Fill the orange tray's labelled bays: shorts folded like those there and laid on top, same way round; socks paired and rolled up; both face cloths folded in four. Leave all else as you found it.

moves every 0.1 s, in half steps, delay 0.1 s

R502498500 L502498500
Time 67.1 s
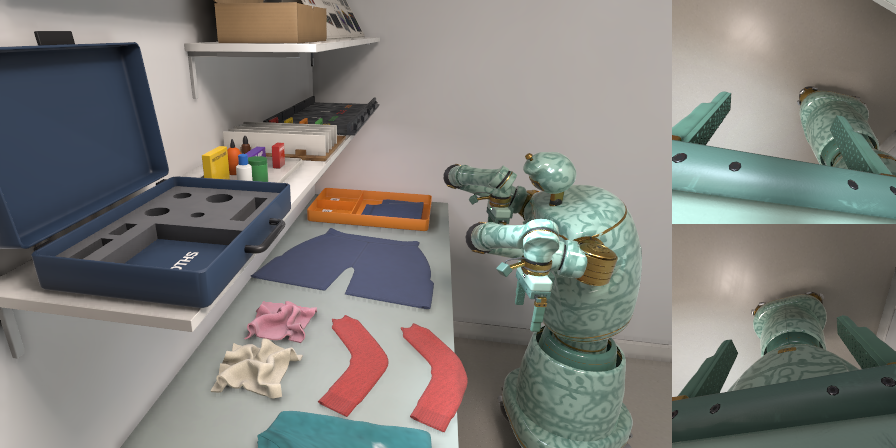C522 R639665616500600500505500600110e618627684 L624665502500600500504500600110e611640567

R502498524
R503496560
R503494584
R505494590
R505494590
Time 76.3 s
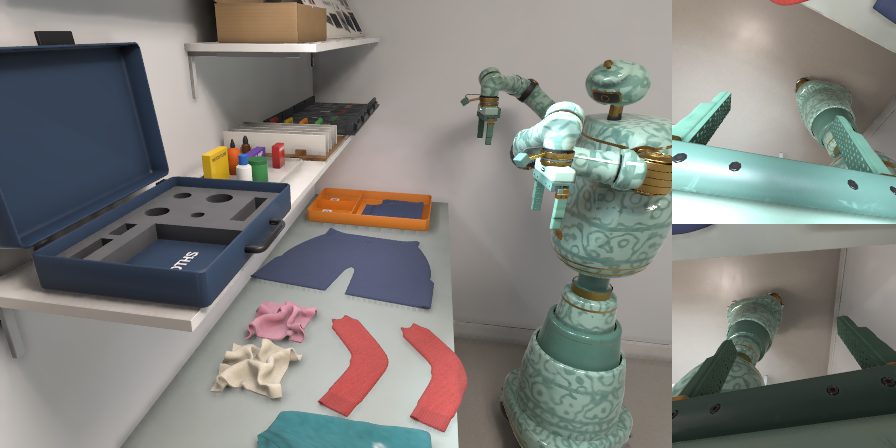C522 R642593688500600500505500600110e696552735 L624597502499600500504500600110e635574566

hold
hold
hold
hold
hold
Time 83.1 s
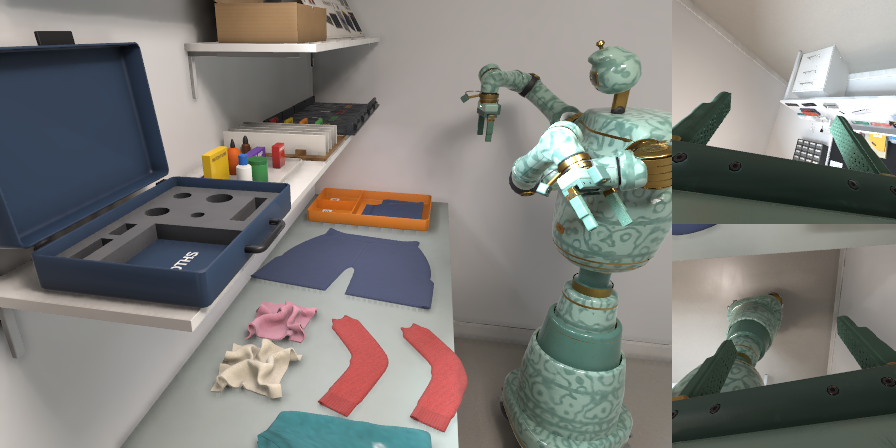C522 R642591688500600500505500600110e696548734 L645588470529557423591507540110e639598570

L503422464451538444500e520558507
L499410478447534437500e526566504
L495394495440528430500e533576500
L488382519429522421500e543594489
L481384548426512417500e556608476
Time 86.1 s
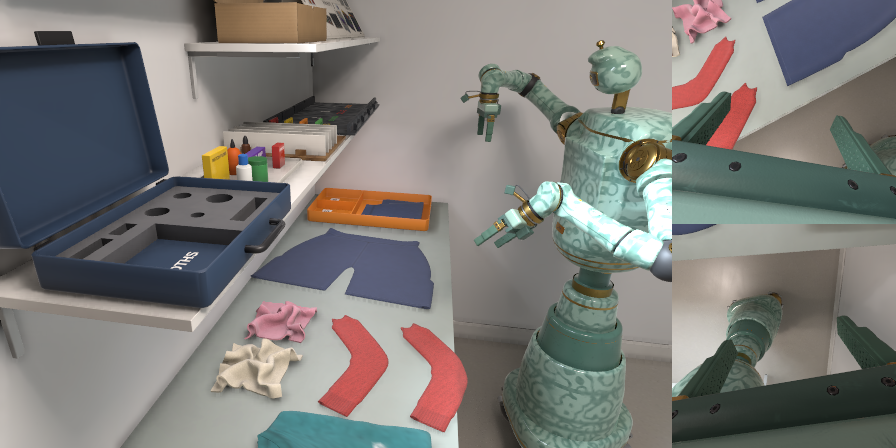C522 R642591688500600500505500600110e696548734 L612641551446579528576532557110e685615480

L581568529473534459500
L578556522475534465500
L573546513474534469500
L566536508477532473500e470496512
L556528503478530477500e472494511
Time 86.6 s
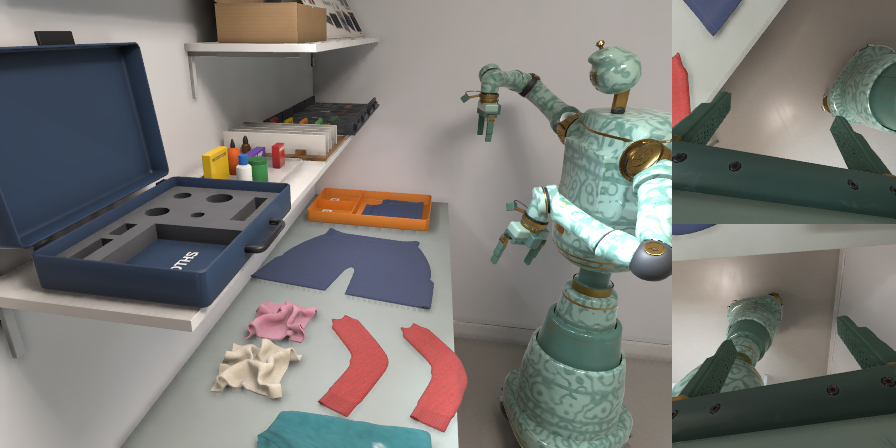C522 R642591688500600500505500600110e696548734 L633656556480597517596515524110e677616484

L547522499481528480500e476496510
L540516496484524483500
L534512496486520487500
L528510495487518489500
L523508494489516490500
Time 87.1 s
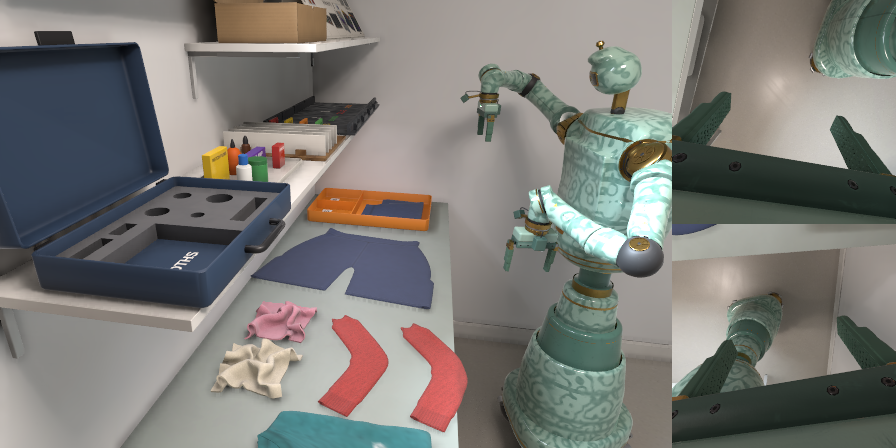C522 R642591688500600500505500600110e696548734 L643661555496600504600503501110e673616487

L516504496494510493500
L510502498497506497500
L504500499498504499500
L502500500
hold
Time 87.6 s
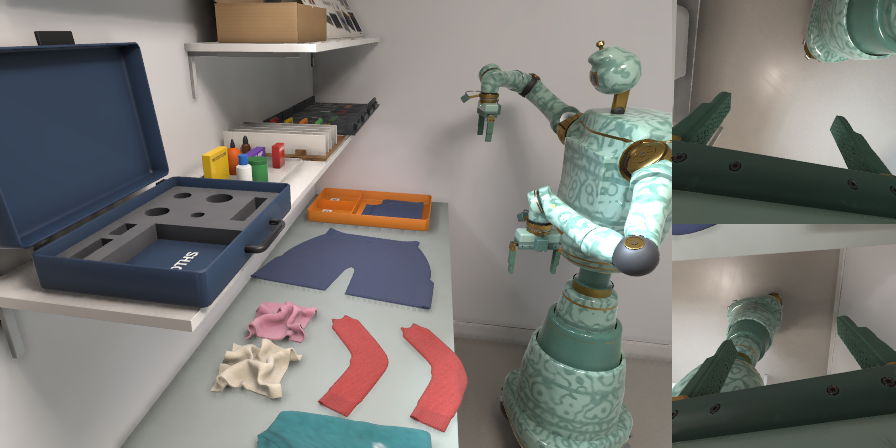C522 R642591688500600500505500600110e696548734 L645662554500600500600500495110e671615487

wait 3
R501500498498502499500
R502502493496504499500
R501504489494508499500
R502504485491510498500
R505506478487514497500
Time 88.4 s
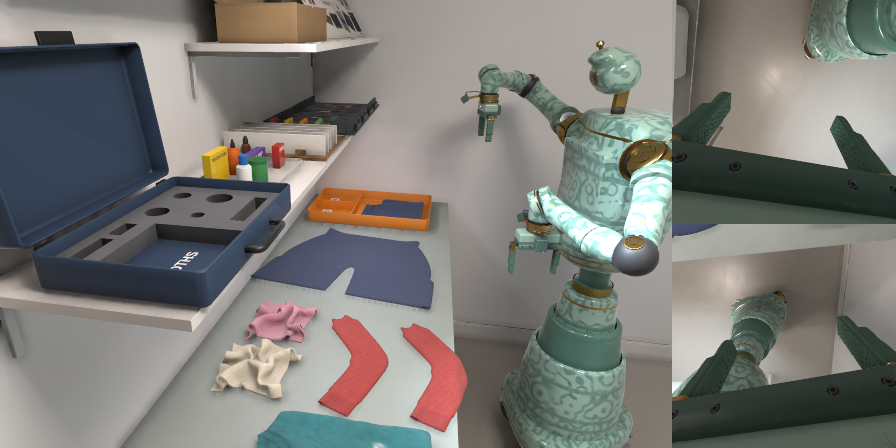C522 R642591686500600496509504600110e696549735 L645662554500600500600500495110e671615487

R506506474484516496500e501506504
R507506469483520496500e503506503
R507506463478524495500e501514506
R508506459475528492500e499518506
R510502456472532488500e501516506
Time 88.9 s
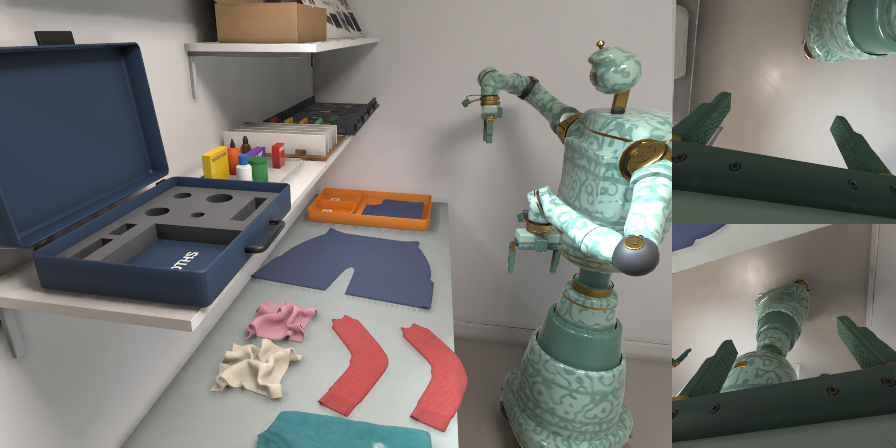C522 R643593678502598480527519594110e696552736 L645662554500600500600500495110e672615487

R513498452469534485500
R514494447468538479500
R511490444465542476500
R510484442462546470500
R512476441460550464500
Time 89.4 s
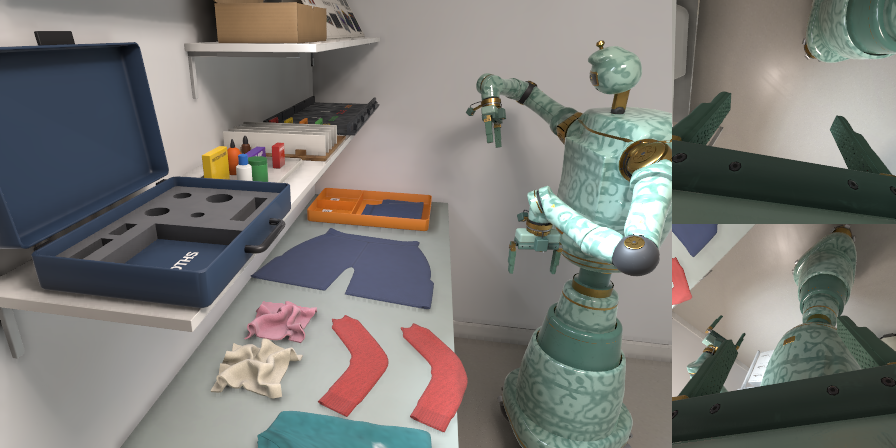C522 R646593666506589454558534574110e696556737 L645662554500600500600500495110e672615487

R513468443461552458500
R509462444459552450500
R504454448456554445500
R499446453454556437500
R495440462454554429500
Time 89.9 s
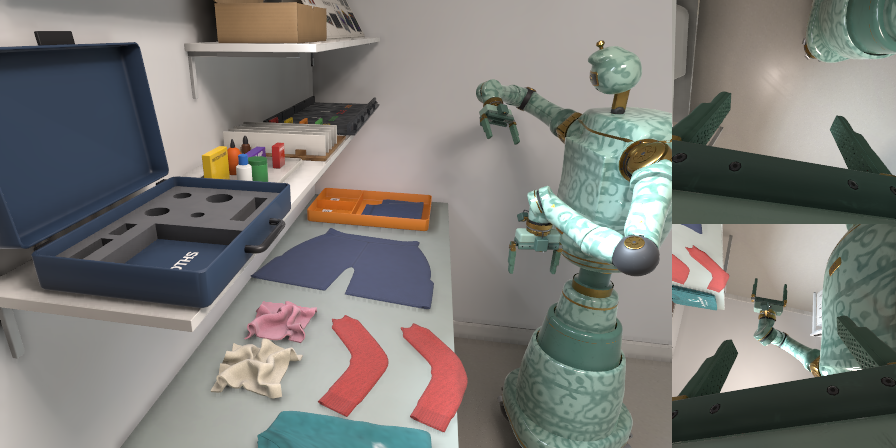C522 R647584650507562422595520524110e698563740 L645662554500600500600500495110e672615487

R488436470452552421500
R480432478450550414500
R470432489446548408500
R459432500445546402500e516530508
R443436510440544397500e512530507
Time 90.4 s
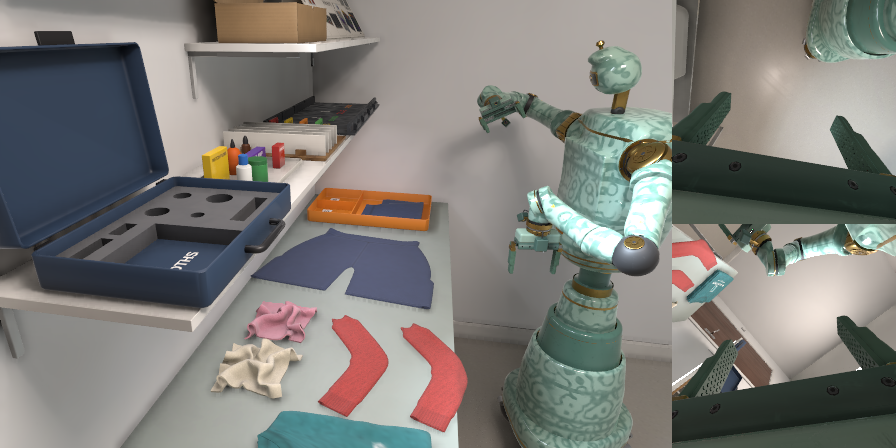C522 R642565643491515401579441484110e702570742 L645662554500600500600500495110e672615487

R421446522434546393500e509522504
R399464533433550395500e500516502
R382490539440552408500e490512500
R376522541454552423500e475508498
R380550538470552435500
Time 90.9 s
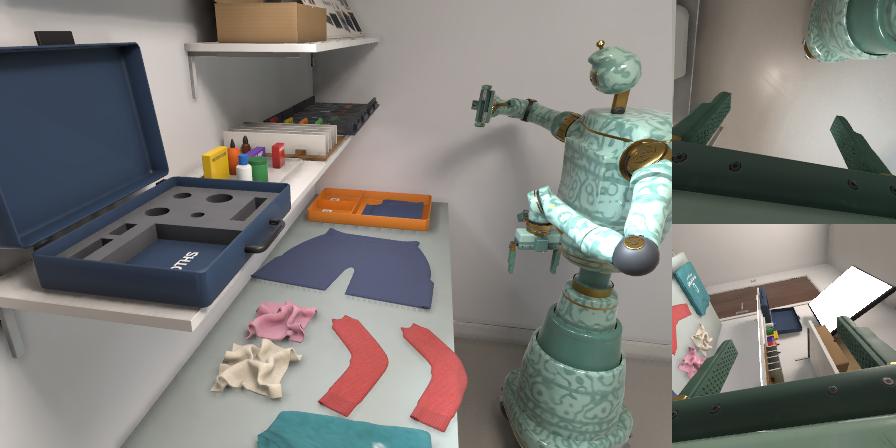C522 R617557651447486416499402518110e700574742 L645662554500600500600500495110e671616487

R388574532482552445500
R402596528493550448500e447520484
R418612526502546450500e446528482
R437626522510540448500e448532482
R461636518514534447500e452534479
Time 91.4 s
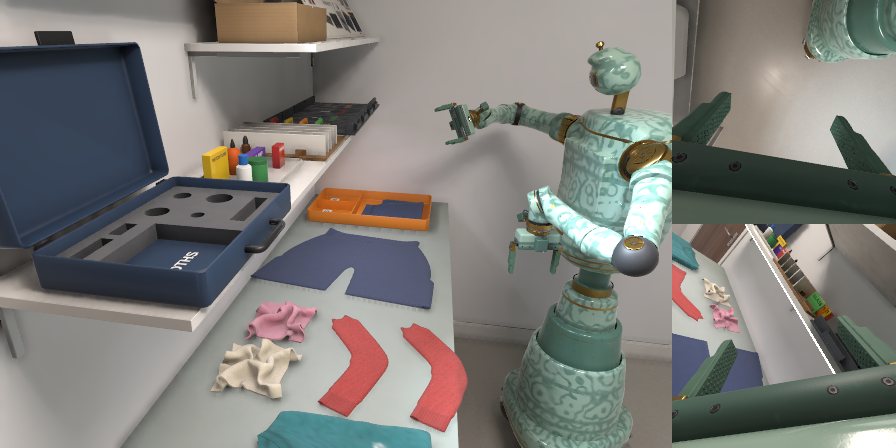C522 R590581659416513448464414537110e687580738 L645662554500600500600500495110e671615487

R483642516517530444500e455538478
R501640514520526446500e459542477
R519636510521520445500e461546475
R534628506522514447500e467548473
R548618504522508449500e473548474
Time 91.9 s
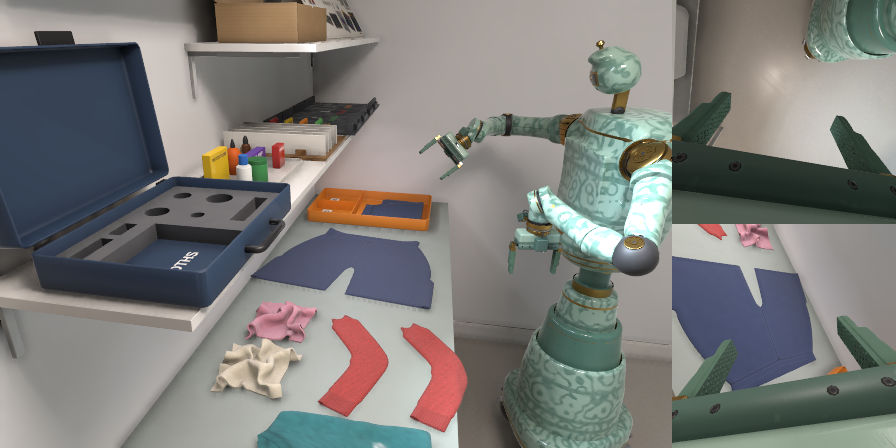C522 R589614663423556471437432537110e678588734 L645662554500600500600500495110e671615487

R556606503523504451500e477548475
R562596501521500453500e479548474
R564586501520496456500e486548475
R564574501519494458500e487544474
R564562501518490463500e492544475
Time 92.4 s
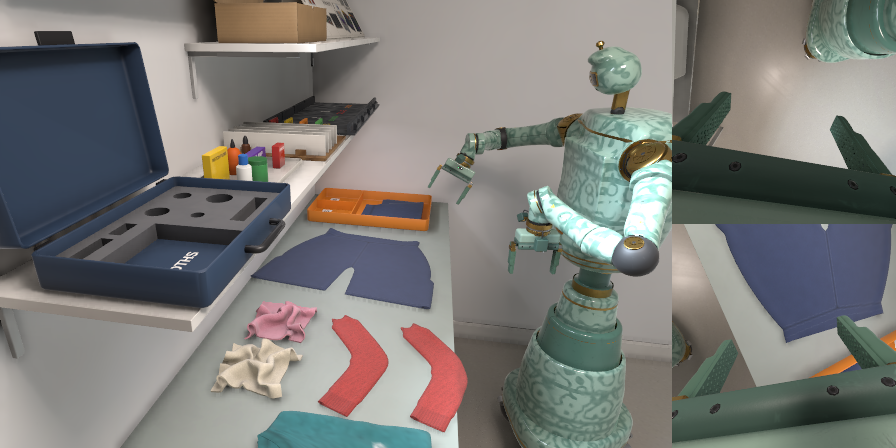C522 R604642663455588486413460529110e673601727 L645662554500600500600500495110e671616487

R560552500517488467500e494542477
R553544499513488470500e497538478
R548538501512488472500e499534480
R543532500509488477500e502532483
R539526499508488482500e502528485
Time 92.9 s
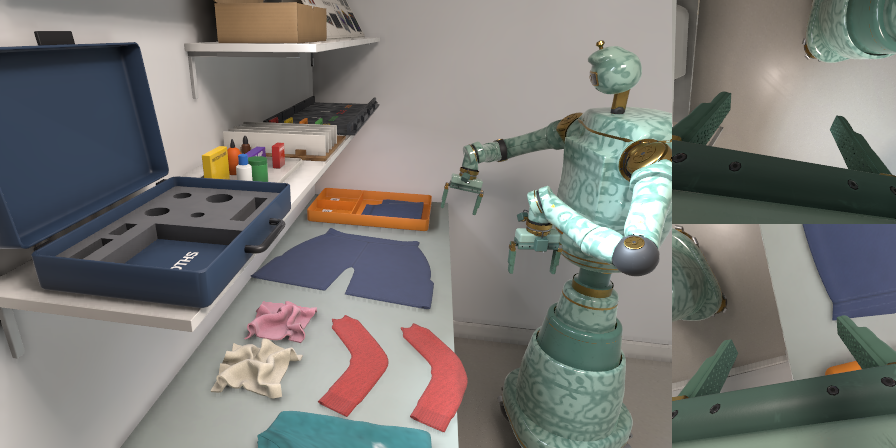C522 R620657663486599496402487515110e673614721 L645662554500600500600500495110e672615487

R531520501506490484500e501522487
R525514500505490486500e501518489
R519512502504492491500e502514491
R515508501502494493500e502510493
R510504500e501506496
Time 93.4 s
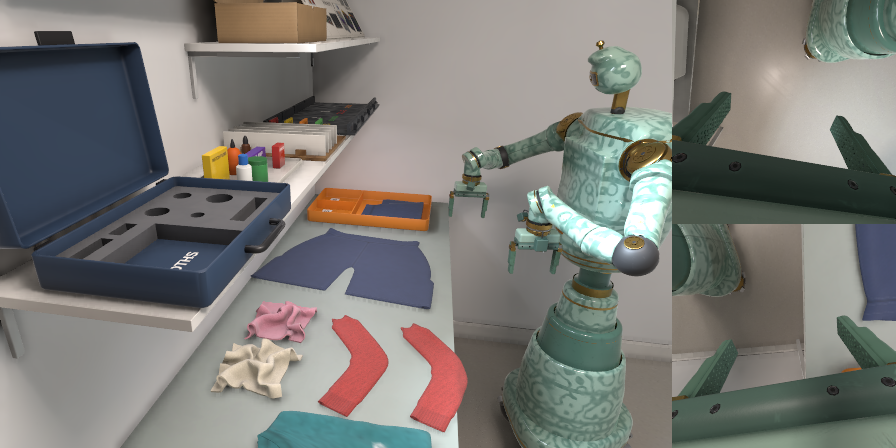C522 R627662663499600499400499505110e673618718 L645662554500600500600500495110e672615487

hold
R502500500502500500500
hold
R500500500
hold
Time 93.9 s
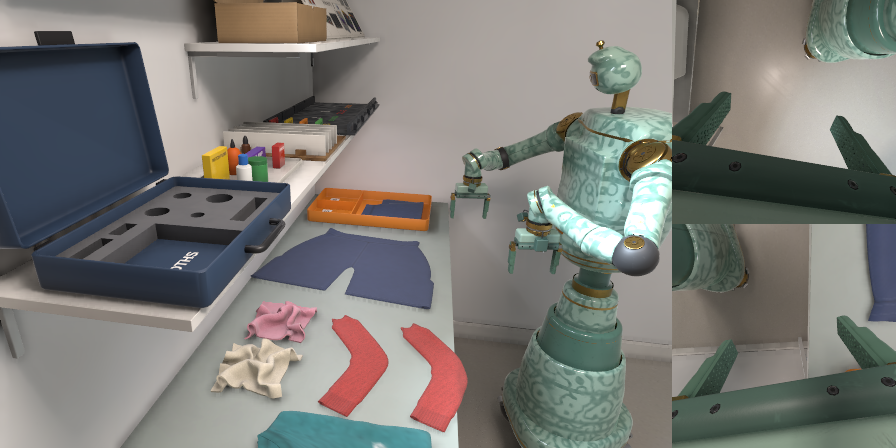C522 R628662663500600500400500505110e673619718 L645662554500600500600500495110e672615487

B501500499
B504501498
B507502496
B510503493
B513504491
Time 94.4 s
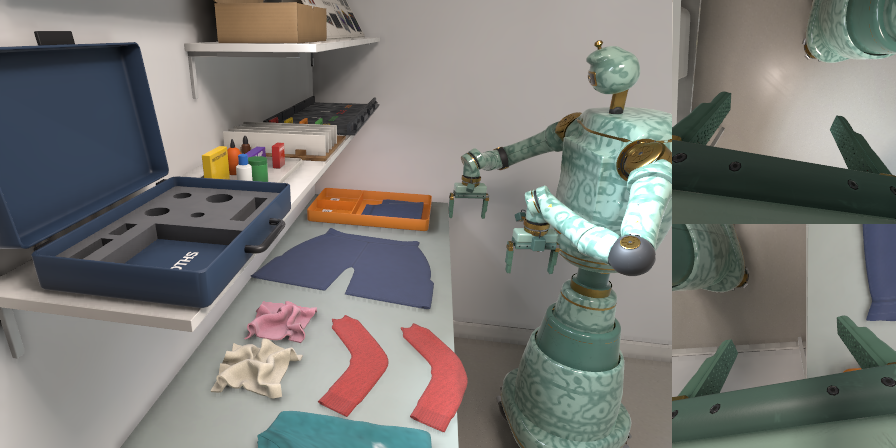C522 R626662663500600500400500506110e672619718 L642662555500600500600500494110e667615487

B516505489
B519506487
B521506486
B524507484
B526508483
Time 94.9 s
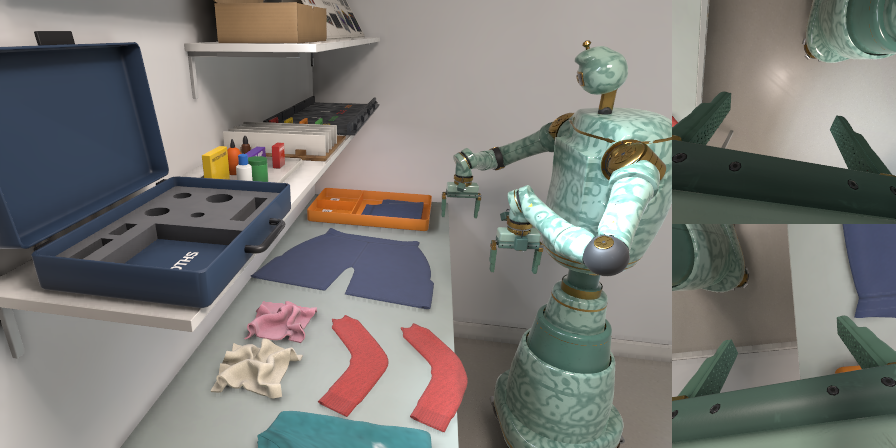C522 R618662666500600500401500511110e667619718 L629662556500600500599500489110e651615488

B528508482
B530508480
B531508479
B531509480
B531509480
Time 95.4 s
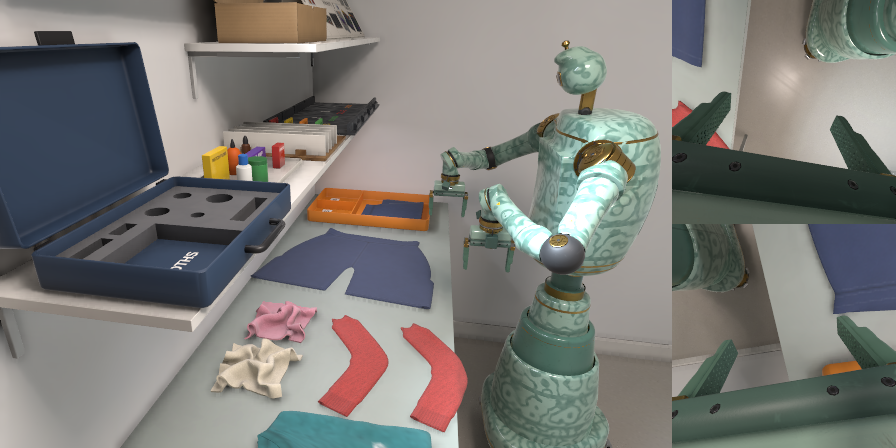C522 R608662670500600500402500517110e661619718 L611662560500600500598500482110e631615489

B531509479
B531509479
B530508480
B529508481
B528508481
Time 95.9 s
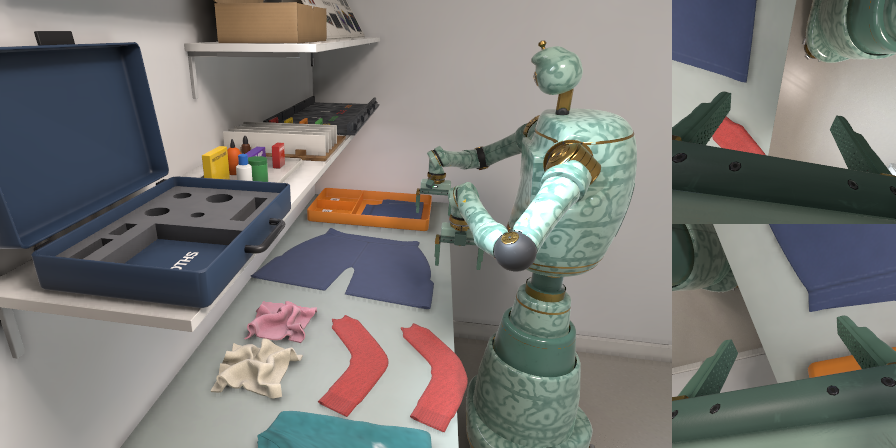C522 R595662675500600500403500525110e651619720 L590662566500600500597500474110e601615494

B526507483
B524507485
B521506486
B518505487
B516505489
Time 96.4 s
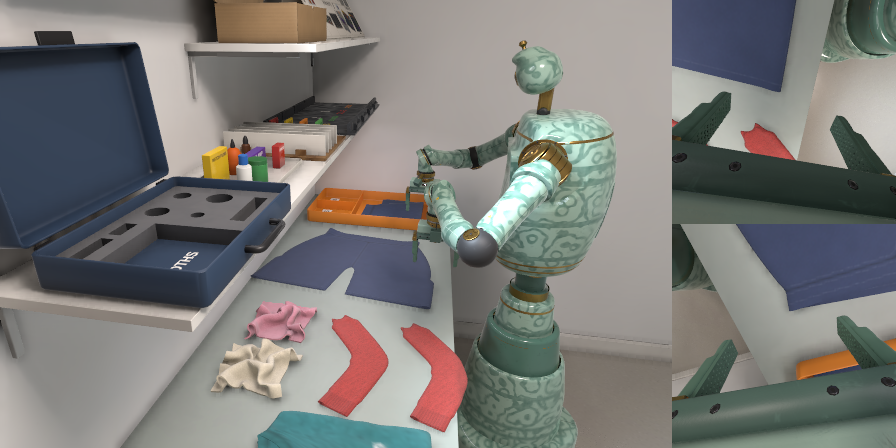C522 R587662680500600500405500531110e645619721 L575662571500600500595500469110e583615499

B513504491
B510503494
B507502496
hold
hold
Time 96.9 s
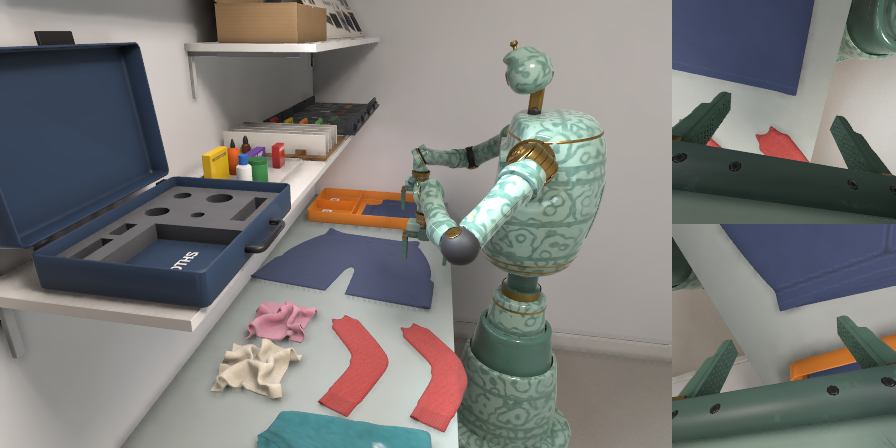C522 R584662682500600500406500533110e643619722 L570662573500600500594500467110e576615501

hold
hold
hold
E502504
E509524
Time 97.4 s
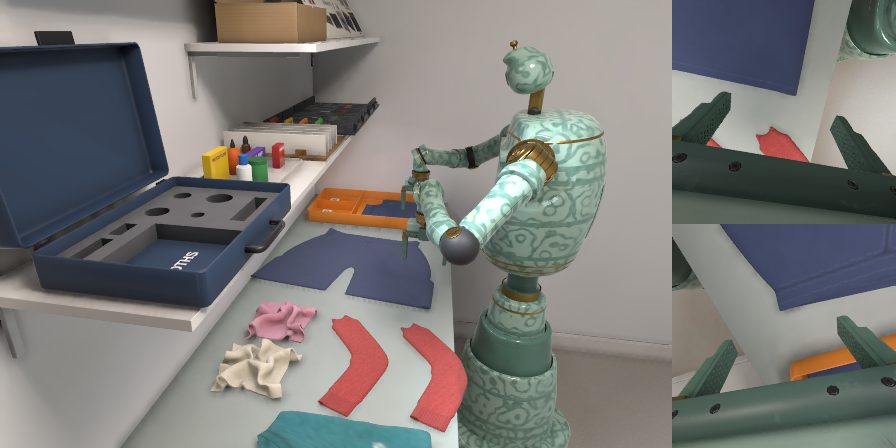C522 R584662682500600500406500533110e643619722 L570662573500600500594500467110e576615501

E521555
E532586
E539603
E537599
E528574
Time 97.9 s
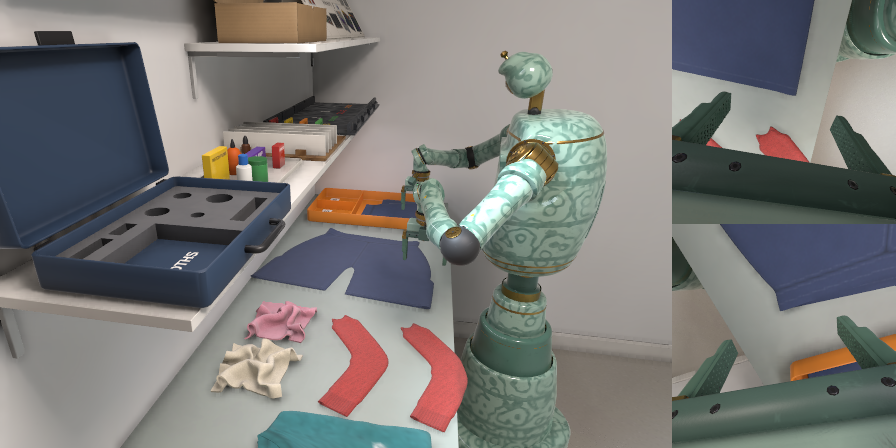C522 R584662682500600500406500533110e643619722 L570662573500600500594500467110e576615501

hold
hold
hold
hold
hold
hold
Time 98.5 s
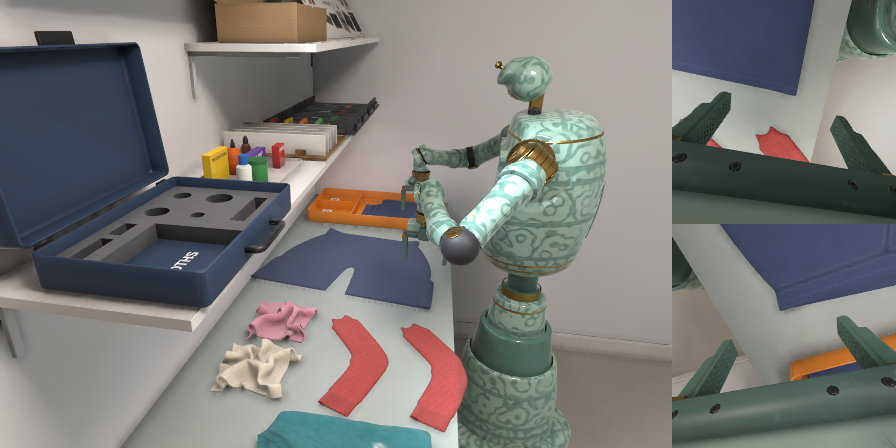C522 R584662682500600500406500533110e643619722 L570662573500600500594500467110e576615501

hold
R496522501500500500488 L500524500500500500488
R492546501500500500477 L500548500500500500477
R492558501 L500556500
R490556501501500502488 L500554500500500500488
R490556501 L500556500
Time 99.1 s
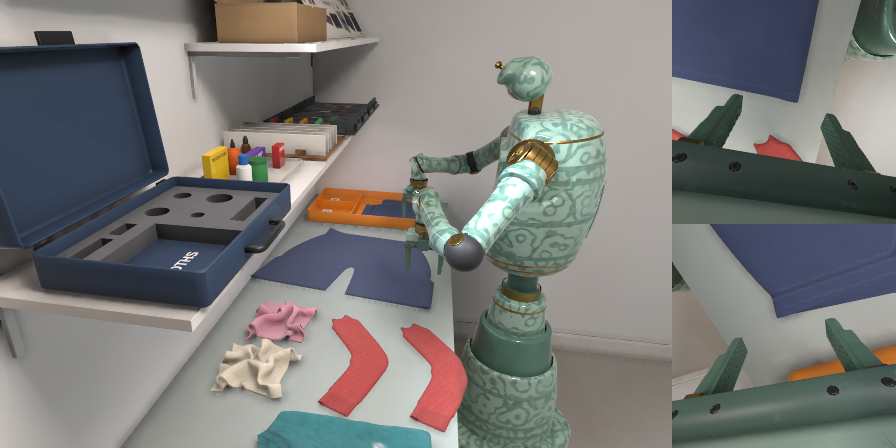C522 R582673682500600500406500533075e644625718 L570673573500600500594500467075e580621501

R489556499500500500489 L500556500500500500489
R491556499 L500556500
R490554501499500503488 L500556500501500502488
R490554501e509530476 L500556500
R492552501 L500550500
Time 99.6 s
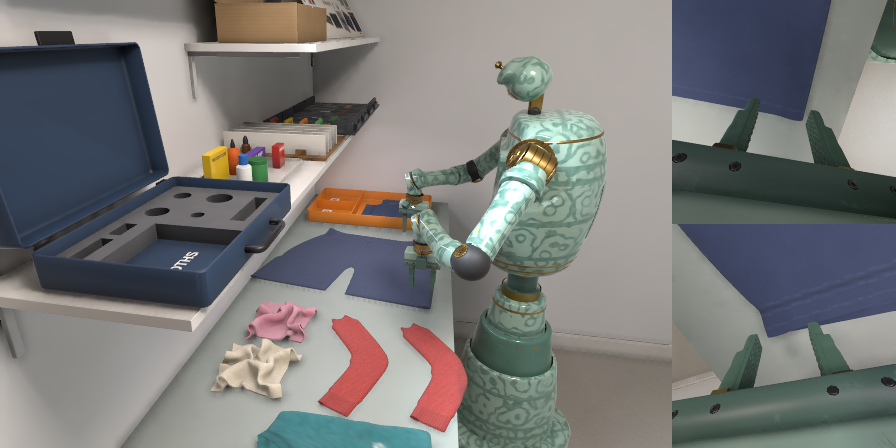C522 R580687682500600500406500533052e645631713 L569687573500600500594500467052e584627502

R496532499 L500532500
hold
R500500500
hold
hold
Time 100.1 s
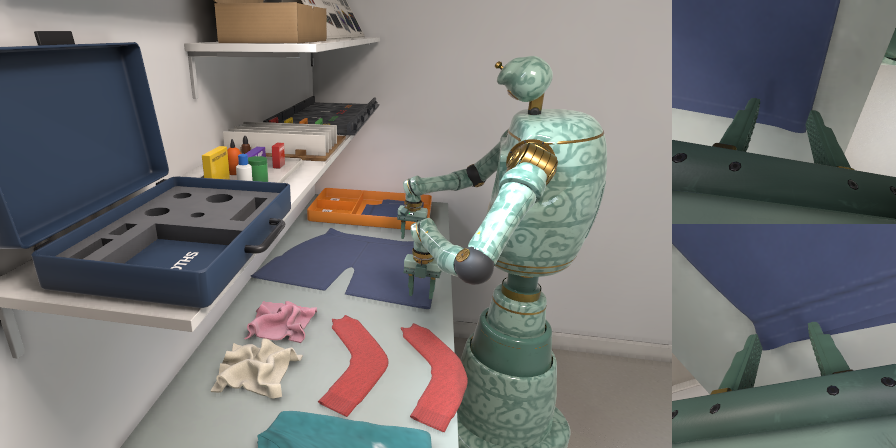C522 R579693682500600500406500533052e646634710 L569693573500600500594500467052e586630503

hold
R501510497 L499512498
R501522496 L499522498
R501518496 L502516499
hold
hold
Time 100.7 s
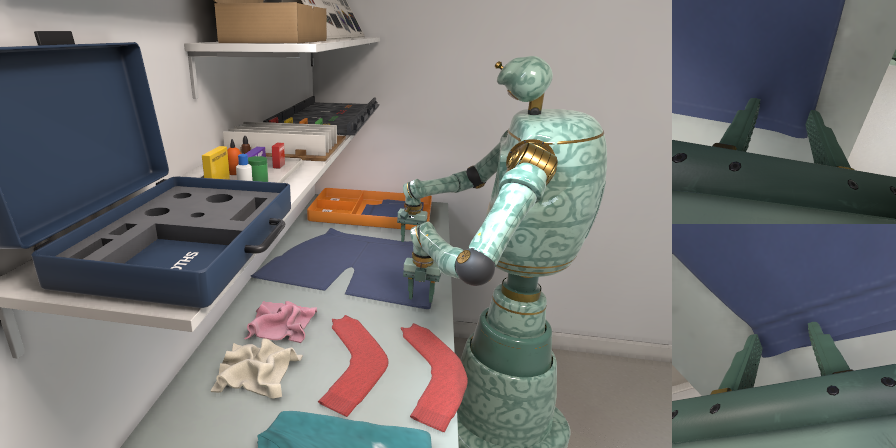C522 R579696682500600500405500533052e646635709 L569696573500600500594500467052e587631503

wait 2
R500500500 L499502498
R500504500 L500504500
R499506498 L500504500
R499504498 L500504500
R500504500 L500504500
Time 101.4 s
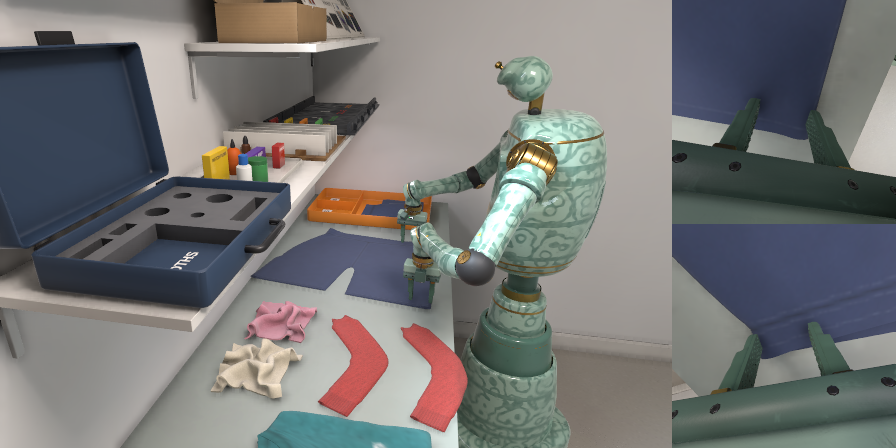C522 R578697681500600500406500533052e646636708 L569697573500600500594500467052e587631503

R501506502 L502504499
R500506500 L502504499
R502504499 L500504500
L500504500
hold
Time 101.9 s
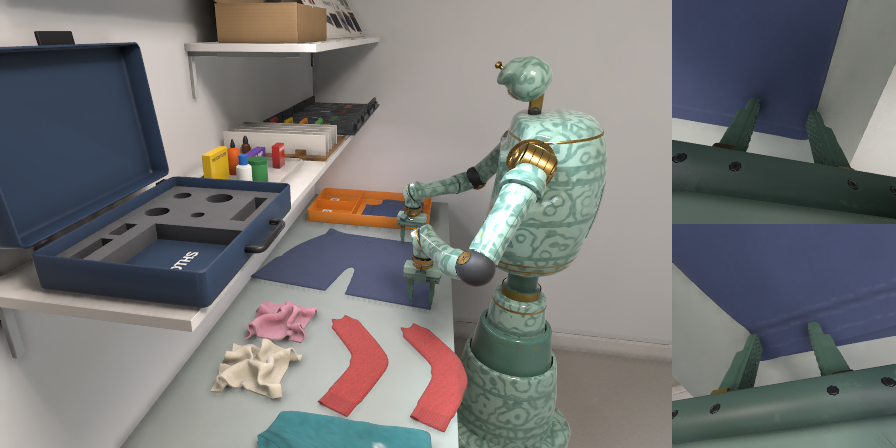C522 R578698681500600500405500533052e646636708 L569698573500600500594500466052e588631503

R500500500
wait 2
R500502500
R500504500 L500504500
R500504500
R500506500 L502504499
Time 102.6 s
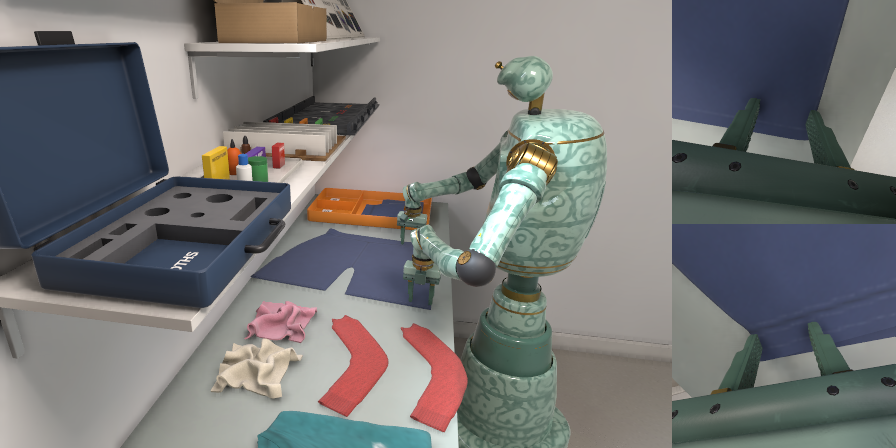C522 R578699682500600500405500533052e646636708 L569699573500600500594500467052e588631503

L500506500
hold
hold
R500504500 L502504499
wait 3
R500504500500502500493 L500504500499500498493
hold
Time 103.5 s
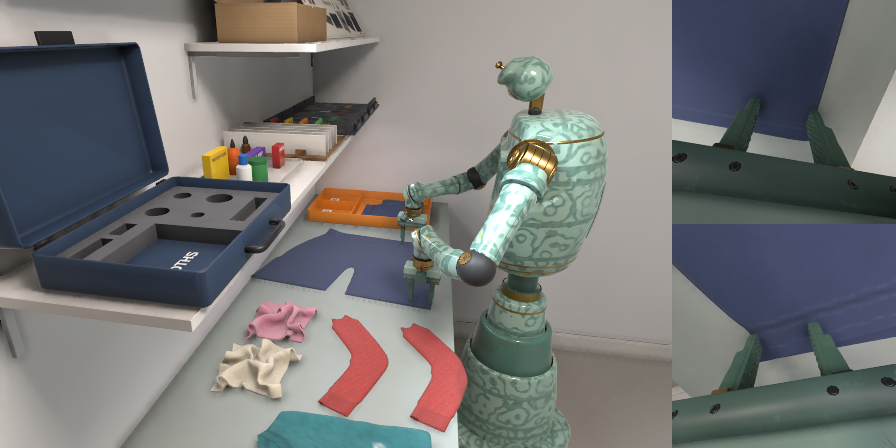C522 R578699682499600500406499533046e646636708 L569699573499600500594501467052e588631503

hold
L502506499
R502506499499500498493 L502506499499500498493
L502504499
R500504500500500500492 L504504499499500498492
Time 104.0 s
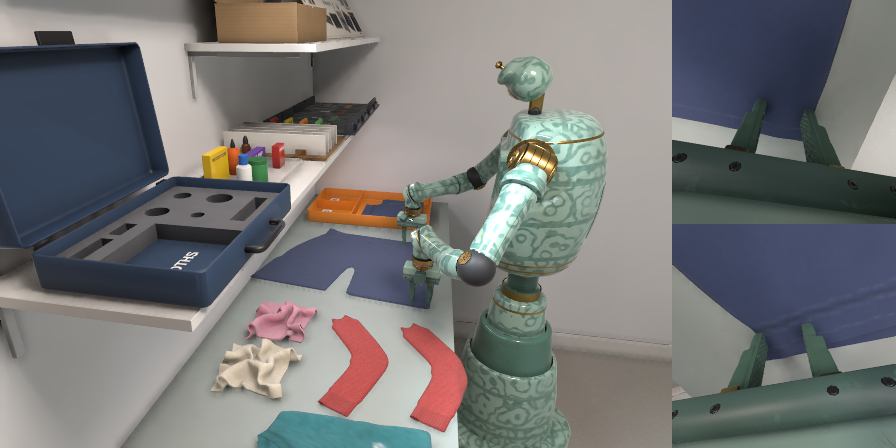C522 R578699681500600500406500533039e646636707 L569699573499600500594501467039e588631504

hold
R503504501500500500493 L504504499499500498493
hold
R503506501500500500493 L502506499499500498493
hold
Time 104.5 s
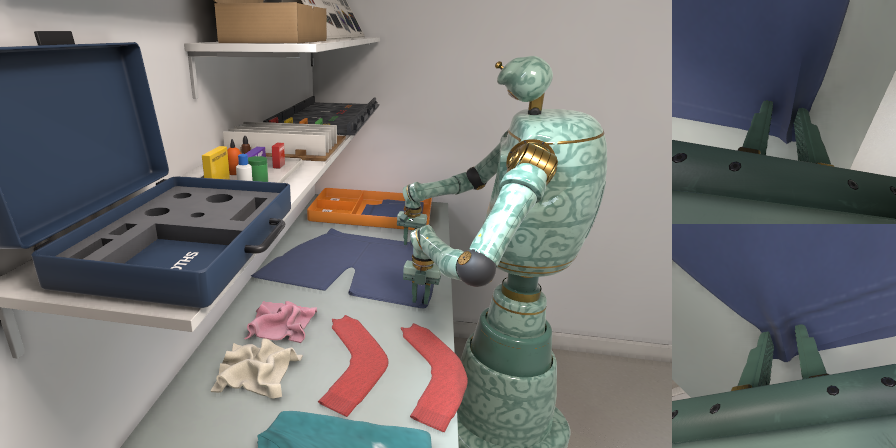C522 R578699681499600500406499533020e646636708 L569699573500600500594500467020e588631504

R503504501501500497492 L502504499499500498492
hold
R501506502499500498495 L497506499500500500495
hold
R503506501 L497504499
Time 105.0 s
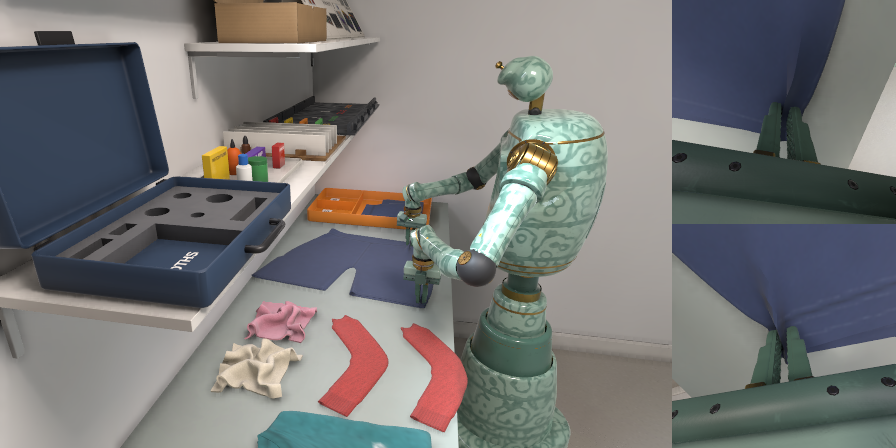C522 R578699681500600500406500533009e645636707 L569699573500600500594500467008e588631503

hold
hold
L498504501
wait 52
R503492501 L497488499
R503480501 L497474499
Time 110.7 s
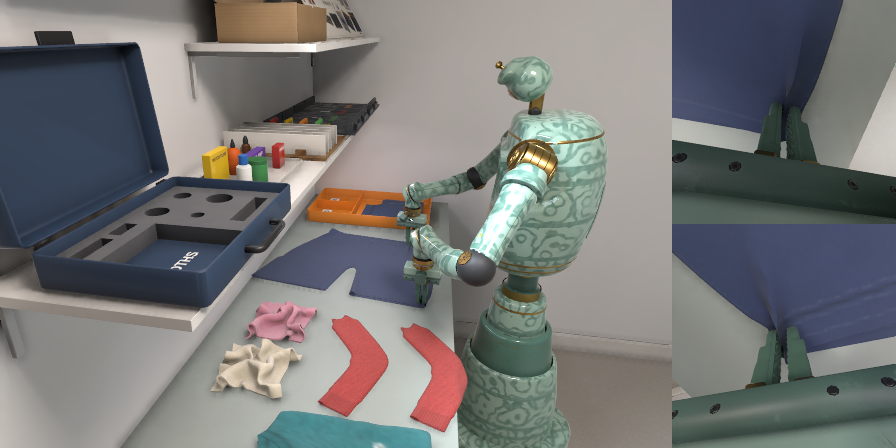C522 R578699681500600500406500533008e646636707 L569698573501600500594500467007e588631503

R504474501 L498468501500500500495
R506470500500500500495 L500466500
R506468500 L500466500
R506470500 L498466501
R506470500 L498466501
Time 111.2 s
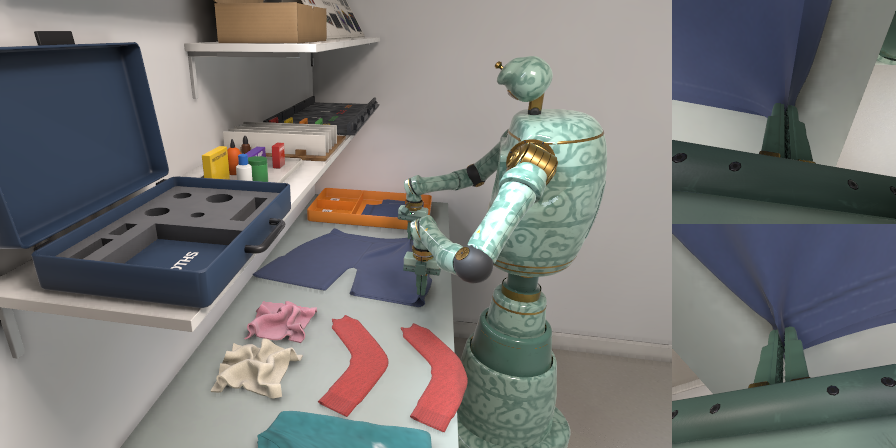C522 R579691681500600500406500533004e646633711 L569689573500600500594500467002e585627502

R506470498 L500466500
R508470497 L500466500
R508470499 L500466500
R506470500 L498466501
R506470498 L498468501
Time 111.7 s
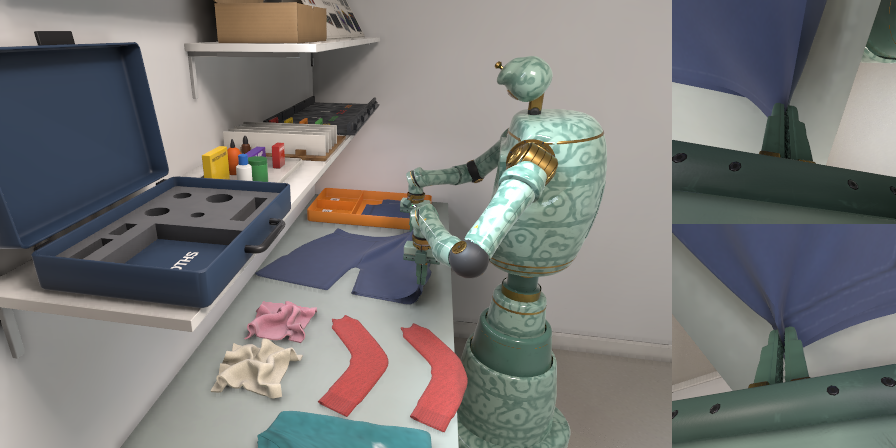C522 R581683681500600500406500534004e646631713 L568680573500600500594500467002e582624501

R506470498 L498466501
R506468500 L500466500
R506468498 L500466500
R508472497 L500468500
R504482501 L500480500
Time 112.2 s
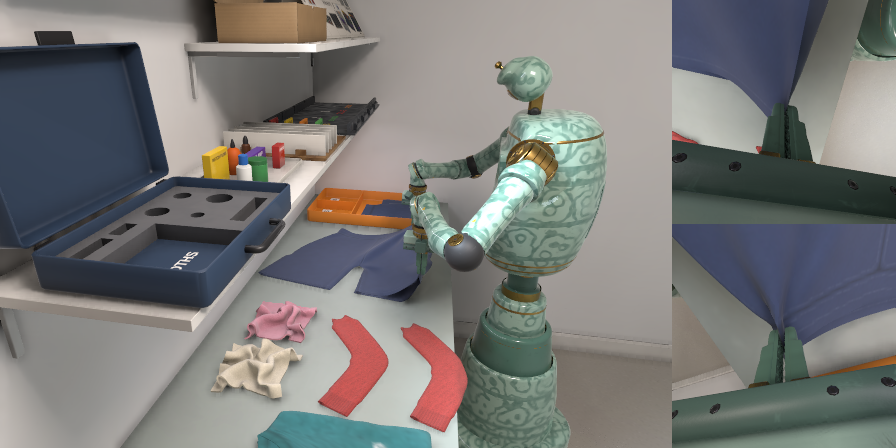C522 R582675680500600500406500533004e644626717 L568671573500600500594500467002e578619501

hold
R502500499
hold
hold
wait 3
R499492498 L502484499
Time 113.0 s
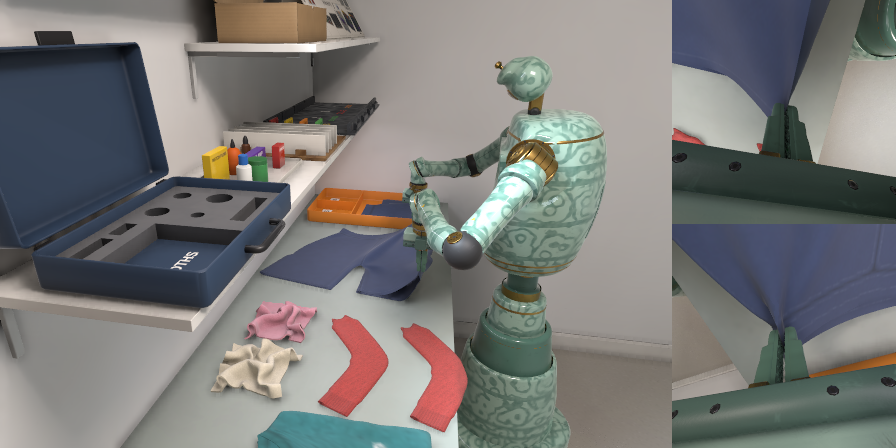C522 R582674680500600500406500534004e644626717 L568670573500600500594500467002e578619501

R499486498 L504470499
R497484499 L504462499
R497486499 L504462499
R499486496 L504464501
R499486496 L504464501e490486501
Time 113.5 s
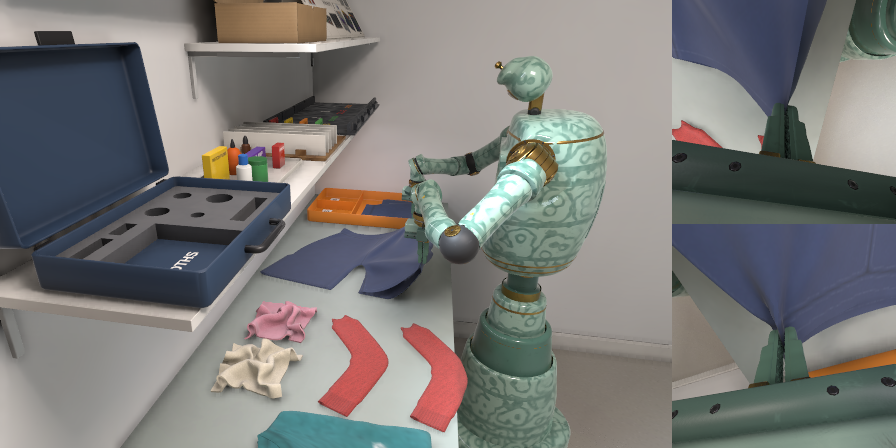C522 R581671680500600500406500534004e643624718 L568662573500600500594500467002e575615501

R497484497 L506462498
R497484497e493498498 L506462498
R499486496 L504464499
R499486498502498499500 L502464499
R497484499 L504462499
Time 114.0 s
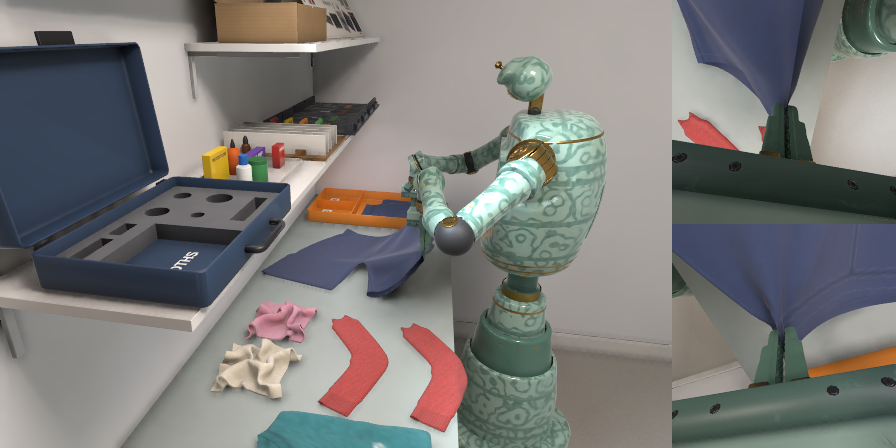C522 R580667679500600500406500533004e641623718 L569652573500600500594500467002e572609501

R497484497500500500500 L506462498
R499486496 L506464498
R499486498 L504464499
R497486499 L504464499
R497486497 L504462499
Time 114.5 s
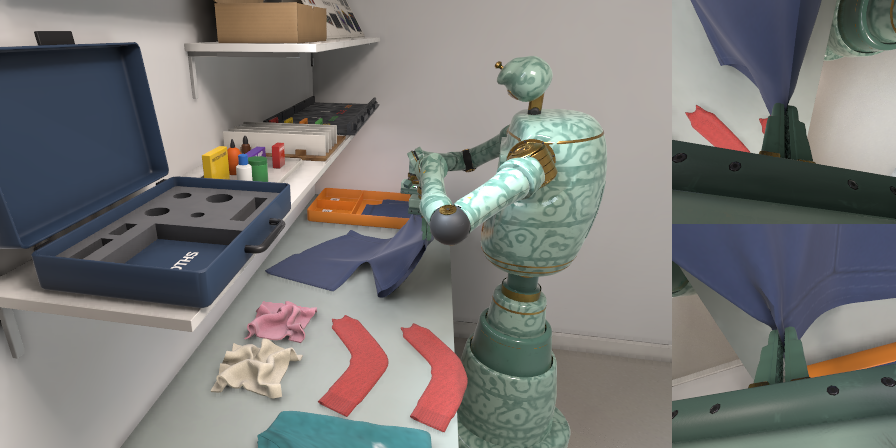C522 R579663678500600500406500533004e639621718 L570642573500600500594500467002e569602501

R499484496 L504462499
R499484498 L504466499
L504478499
R500498500
hold
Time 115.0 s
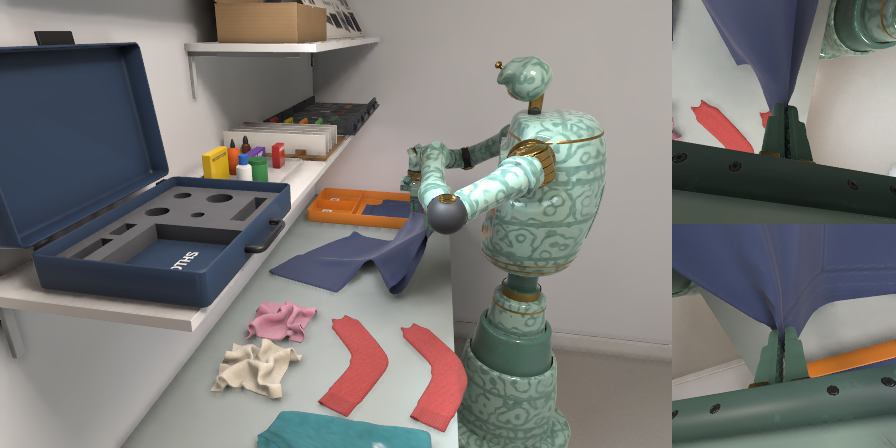C522 R579661678500600500406500533004e637619719 L571635572500600500594500467002e566596502

hold
hold
hold
R491500503 L480506504500502500500
R484502508500502500500 L460514511500504500500e497522516
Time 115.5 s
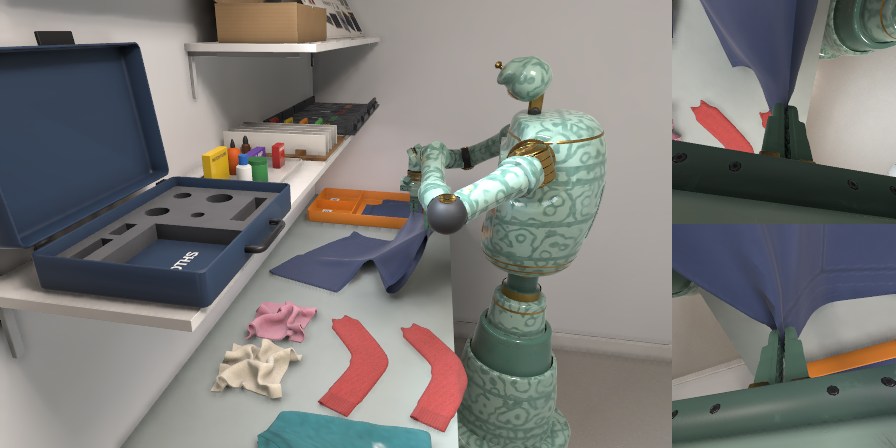C522 R578661678500600500406500533004e637619718 L570635573500600500594500466002e566596502

R478504509 L450516515
R478504509501502502500 L450516515501504502500
R480502509501502502500 L452516514
R480502509500504500500 L452516514501504502500
R477504508 L451516512
